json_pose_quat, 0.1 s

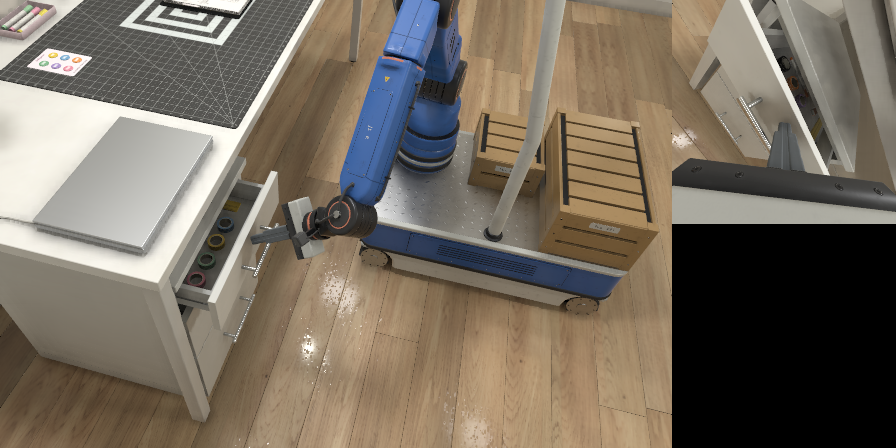R 607 659 239, 80 -4 -59, 47 -57 68, 0. Camera 275 1417 1247, 12 -64 -76, -97 -25 5
{"arm": {"position": [0.607, 0.659, 0.239], "rotation": [0.227, 0.794, 0.407, 0.389], "gripper": 0.000}}

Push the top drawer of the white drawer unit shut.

{"arm": {"position": [0.643, 0.658, 0.237], "rotation": [0.266, 0.746, 0.446, 0.417]}}
